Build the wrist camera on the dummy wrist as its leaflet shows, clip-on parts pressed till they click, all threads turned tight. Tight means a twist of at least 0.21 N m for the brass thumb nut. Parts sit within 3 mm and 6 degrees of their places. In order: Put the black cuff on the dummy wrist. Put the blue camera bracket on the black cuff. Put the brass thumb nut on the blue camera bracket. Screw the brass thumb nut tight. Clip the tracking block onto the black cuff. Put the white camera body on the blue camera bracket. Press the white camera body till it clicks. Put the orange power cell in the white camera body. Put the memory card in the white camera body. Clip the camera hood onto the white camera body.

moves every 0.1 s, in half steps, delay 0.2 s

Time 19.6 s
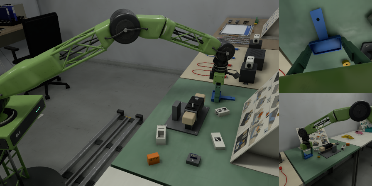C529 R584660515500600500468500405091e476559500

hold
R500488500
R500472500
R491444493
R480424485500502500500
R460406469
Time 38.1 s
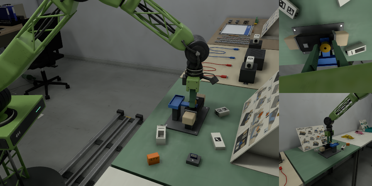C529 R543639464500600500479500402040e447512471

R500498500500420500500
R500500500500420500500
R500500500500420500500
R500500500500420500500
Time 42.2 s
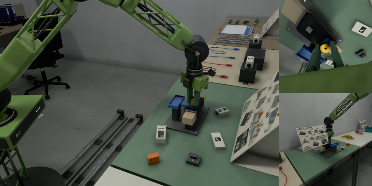C529 R544639464500600500549499413027e447512471

R498500500500580500500
R498500500500580500500
R498500500500580500500
R498500500500580502500
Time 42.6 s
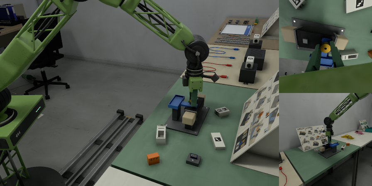C529 R544639464500600500490500400027e447512471

R498500500500580502500
R498500500500580500500
R498500500500580500500
R498500502500580502500
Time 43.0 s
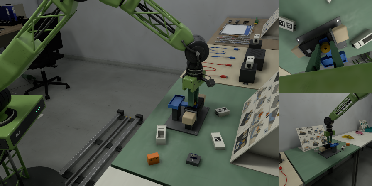C529 R543639464500600500435500424027e447512471

R498500502500580502500
R498500502500580500500
R498500500500580500500
R498500500500580502500
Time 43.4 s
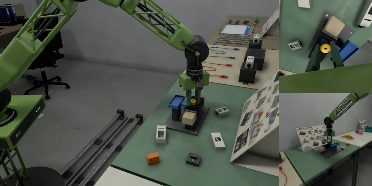C529 R543639464500600500403500476027e447512470

R498500500500580502500
R498500502500580502500
R498500502500580500500
R498500502500580500500
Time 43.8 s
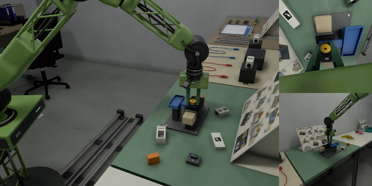C529 R543639464500600500407500536027e447512470

R498500500500580502500
R498500500500580502500
R500500500500576502512
R500498500500548500500
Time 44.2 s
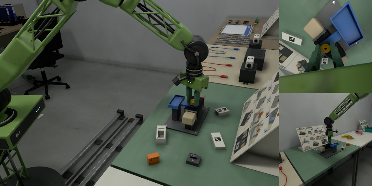C529 R543639464500600500445500583027e447512471

R500498500500518500500
hold
R500502500
hold
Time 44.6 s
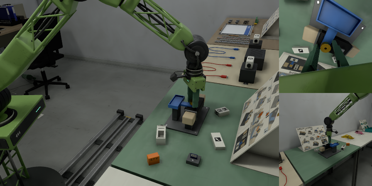C529 R543638464500600500479500598040e447511471

hold
hold
R500500500500466500500
R500500500500432500500
R500500500500420500500
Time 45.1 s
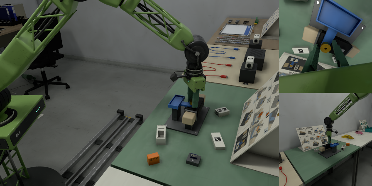C529 R543639464500600500479500598040e447512471

R500500500500420500500
R500500500500420500500
R500500500500420500500
R500500500500420500500
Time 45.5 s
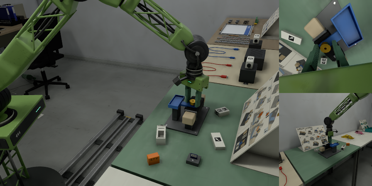C529 R543639464500600500430500571040e447512471

R500500500500420500500
R500500500500420500500
R500500500500420500500
R500500500500420500500
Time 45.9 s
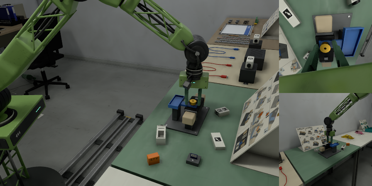C529 R543639464500600500402500518040e447512471

R500500500500420500500
R500500500500420500500
R500500500500420500500
R500500500500420500500
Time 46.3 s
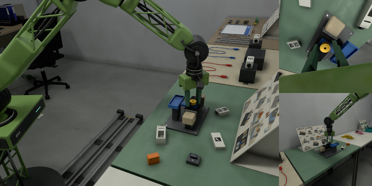C529 R543639464500600500409500458040e447512471

R500500500500422500500
R500500500500422500500
R500500500500420500500
R500500500500420500500
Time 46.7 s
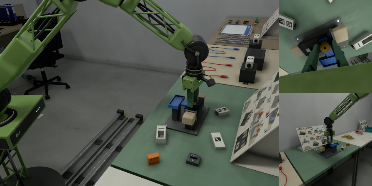C529 R543639464500600500450500413040e447511471

R500500500500420500500
R500500500500420500500
R500500500500420500500
R500500500500420500500
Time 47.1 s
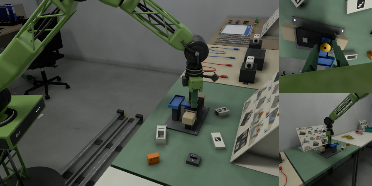C529 R543639464500600500509500400040e447511470

R500500500500420500500
R500500500500420500500
R500500500500420500500
R500500500500420500500
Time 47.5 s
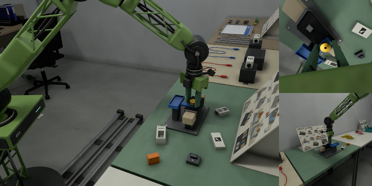C529 R543639464500600500565500424040e447512470

R500500500500420500500
R500500500500420500500
R500500500500420500500
R500500500500420500500
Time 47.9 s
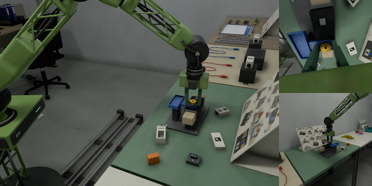C529 R543639464500600500597500475040e447512470

R500500500500422498500
R500500500500422498500
R500500500500420500500
R500500502500424500500
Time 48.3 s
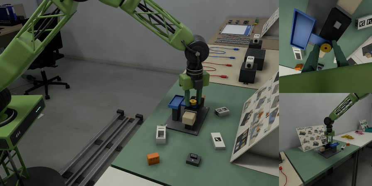C529 R543639464500600500594500535040e447512470

R500500500500450500500
hold
hold
R500500500500500500461
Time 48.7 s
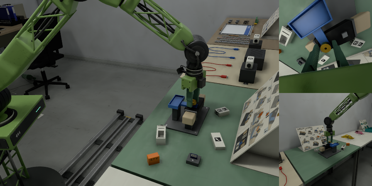C529 R543638464500600500564500577040e447512471

hold
hold
hold
hold
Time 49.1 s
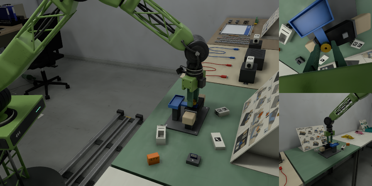C529 R543639464500600500563500578029e447512470

hold
hold
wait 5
R498500500500534500500
R498500500500568500500
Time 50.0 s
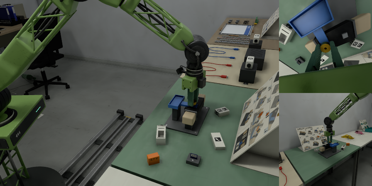C529 R543639464500600500563500578027e447512471

R498500500500580500500
R498500500500582500500
R498500500500582502500
R498500500500580502500
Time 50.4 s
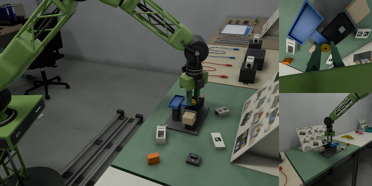C529 R543639464500600500588500547027e447511471

R498500500500580500500
R498500500500580500500
R498500498500582502500
R498500498500582502500
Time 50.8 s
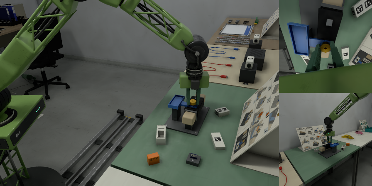C529 R543639464501600500599499487027e447511471

R498500500500580502500
R498500500500580502500
R498500500500582500500
R498498498500582500500
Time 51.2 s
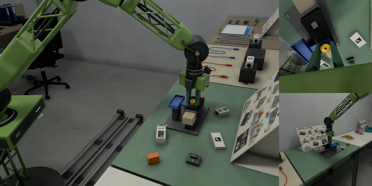C529 R543639464500600500574500432027e447512471

R498498498500580502500
R498500500500580502500
R496500501500580502500
R496500501500582502500
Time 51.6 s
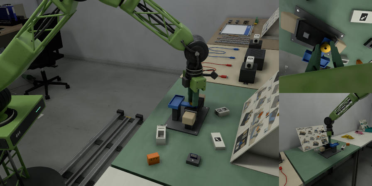C529 R543639464501600500521500402027e447512470

R496498501500582502500
R498498500500580502500
R498498500500580502500
R496498501500580502500
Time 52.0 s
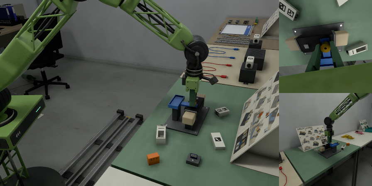C529 R543639464501600500461500408027e447511470

R496500501500580502500
R496500501500582502500
R498498500500582502500
R498498500500580502500
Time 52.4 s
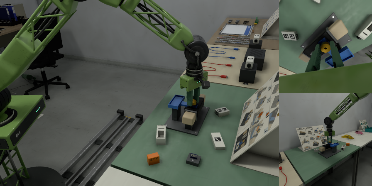C529 R543639464501600500415501447027e447512470

R498500500500580502500
R498500500500582500500
R498500500500582500500
R498498500500580502500
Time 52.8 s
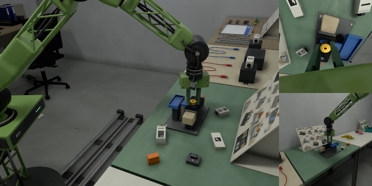C529 R543639464500600500400500505027e447512470

R498498500500580502500
R498498500500580500500
R498498500500580500500
R498498500500580502500
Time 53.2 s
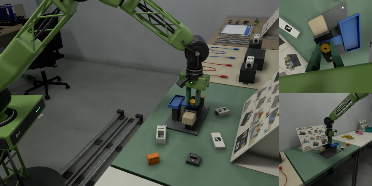C529 R543639464500600500422500563027e447512470

R498498500500576502512
R498498500500548502500
R498500500500518500500
R500502500
